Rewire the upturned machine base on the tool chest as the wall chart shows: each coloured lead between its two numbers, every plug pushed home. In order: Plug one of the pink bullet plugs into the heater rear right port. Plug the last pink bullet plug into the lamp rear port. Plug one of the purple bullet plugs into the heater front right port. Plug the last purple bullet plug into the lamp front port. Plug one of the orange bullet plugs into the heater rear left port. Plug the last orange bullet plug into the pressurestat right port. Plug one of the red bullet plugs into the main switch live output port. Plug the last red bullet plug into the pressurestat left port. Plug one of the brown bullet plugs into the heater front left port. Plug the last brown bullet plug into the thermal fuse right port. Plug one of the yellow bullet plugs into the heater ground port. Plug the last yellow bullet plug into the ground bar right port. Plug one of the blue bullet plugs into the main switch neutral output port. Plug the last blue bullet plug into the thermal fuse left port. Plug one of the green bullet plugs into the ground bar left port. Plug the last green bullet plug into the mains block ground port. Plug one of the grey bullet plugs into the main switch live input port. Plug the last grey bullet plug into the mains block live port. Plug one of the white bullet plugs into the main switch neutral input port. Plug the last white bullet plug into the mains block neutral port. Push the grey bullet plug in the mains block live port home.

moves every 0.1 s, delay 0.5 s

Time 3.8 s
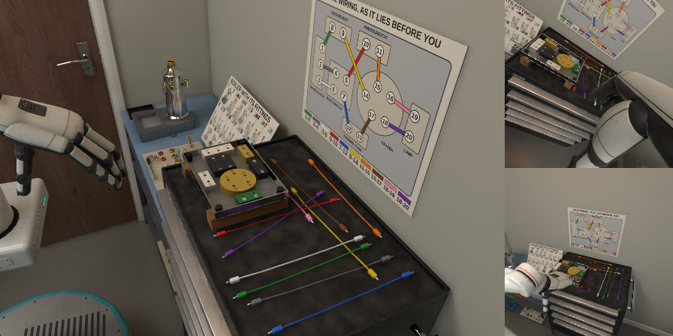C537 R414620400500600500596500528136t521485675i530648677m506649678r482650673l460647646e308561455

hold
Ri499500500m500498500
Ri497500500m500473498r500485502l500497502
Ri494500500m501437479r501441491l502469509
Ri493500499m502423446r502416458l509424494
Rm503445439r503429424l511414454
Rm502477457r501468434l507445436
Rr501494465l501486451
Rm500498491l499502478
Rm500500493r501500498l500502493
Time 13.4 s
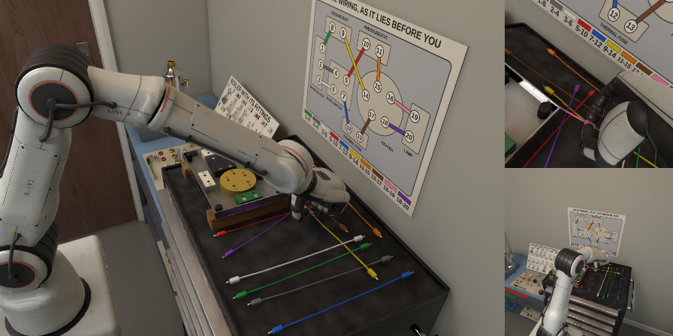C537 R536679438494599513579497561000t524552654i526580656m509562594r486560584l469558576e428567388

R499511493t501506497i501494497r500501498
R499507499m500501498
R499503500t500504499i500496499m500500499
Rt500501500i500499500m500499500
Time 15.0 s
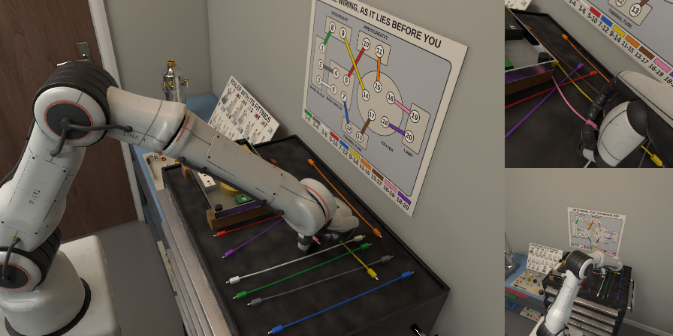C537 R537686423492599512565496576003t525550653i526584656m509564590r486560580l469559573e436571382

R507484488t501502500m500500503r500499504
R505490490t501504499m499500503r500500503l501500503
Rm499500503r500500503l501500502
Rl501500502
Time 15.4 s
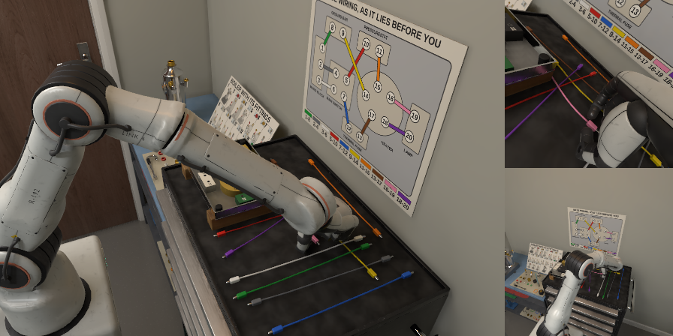C537 R537685423491599512565497576009t524544655i525586656m509562595r486559582l468559575e436570382

Rm500500503r500500503
R499497500499501500500l500499501
R499489500500508500500m500499502r500499502l500499501
R498482500500516501500m500499502
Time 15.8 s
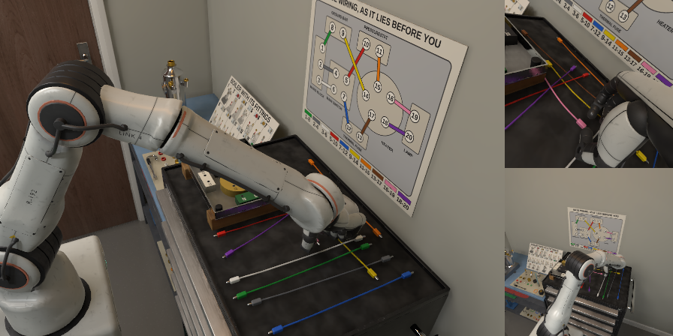C537 R539680419492599512565496576010t525544655i525588657m509563600r486558589l469556582e435570381

R498484499500523501500
R498491499501527501500
R498494500501528501500
R497495500500524501500
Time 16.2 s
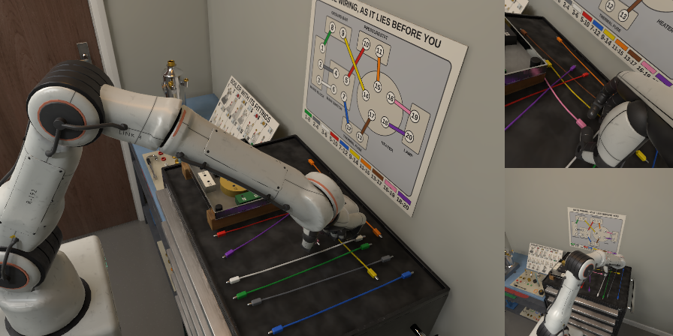C537 R539680419491599512567497574008t525546654i525588657m509563604r486558593l470556584e435570381

R498497500500520500500
R498497499500519500500
R498497500500516501500
R498497500500515501500
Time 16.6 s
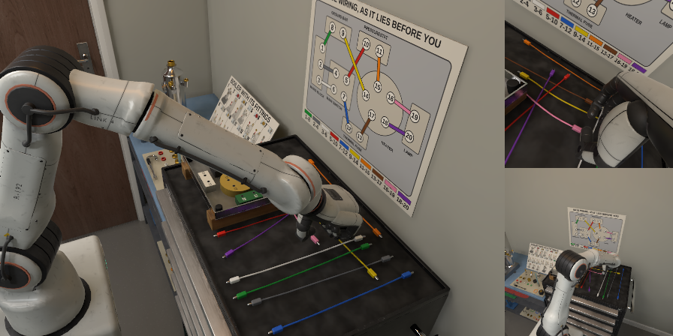C537 R539674419494598516589498545008t525546654i525588657m509561605r486557594l469555585e425565382

R499498500499515500500
R499497500499514500500
R498498501500514500500
R498498500500515500500
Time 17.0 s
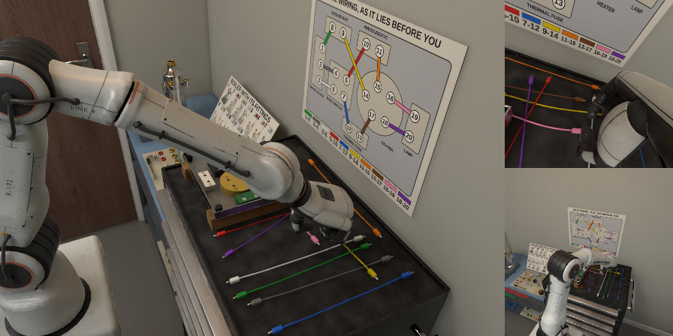C537 R538673420498598519599499516008t525546654i525588657m509561605r486557594l469555585e418562383

R498498500500515500500
R499497500500516501500
R498498501501518501500
R498497501501522500500
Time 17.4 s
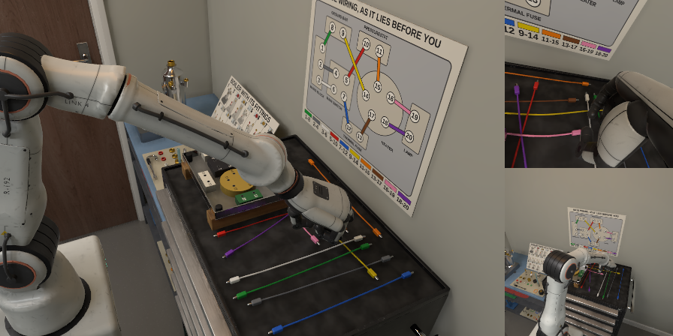C537 R538672420502598520600500493008t525546654i525588657m509561605r486557594l469555585e415561385

R498497501500526500500
R498496502500529500500
R498497503501535500500
R497498504502538500500
